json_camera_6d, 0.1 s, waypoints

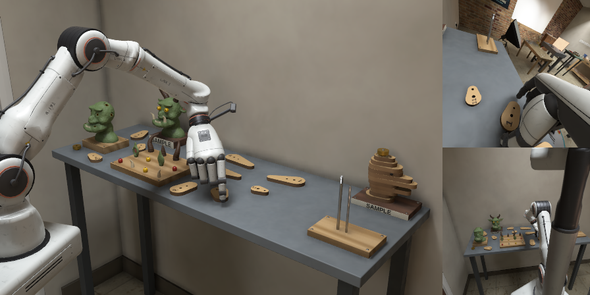R -6 120 1477, 15 93 34, 13 33 -94, 70, tips 22 4 176, 22 128 178, 9 62 106, -14 57 94, -30 56 85. Base. Camera 1513, -1 -94 -35
{"arm": {"position": [-0.006, 0.120, 1.477], "rotation": [0.980, -0.184, 0.075, 0.133, 0.326, -0.936], "gripper": 0.070, "thumb": [0.022, 0.004, 0.176], "index": [0.022, 0.128, 0.178], "middle": [0.009, 0.062, 0.106], "ring": [-0.014, 0.057, 0.094], "little": [-0.030, 0.056, 0.085]}, "base": [0.000, 0.000, 0.000]}

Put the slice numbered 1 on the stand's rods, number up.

{"arm": {"position": [-0.005, 0.126, 1.479], "rotation": [0.979, -0.185, 0.081, 0.140, 0.334, -0.932], "gripper": 0.070, "thumb": [0.022, 0.004, 0.177], "index": [0.022, 0.128, 0.178], "middle": [0.009, 0.062, 0.106], "ring": [-0.014, 0.057, 0.094], "little": [-0.030, 0.056, 0.084]}, "base": [0.000, 0.000, 0.000]}
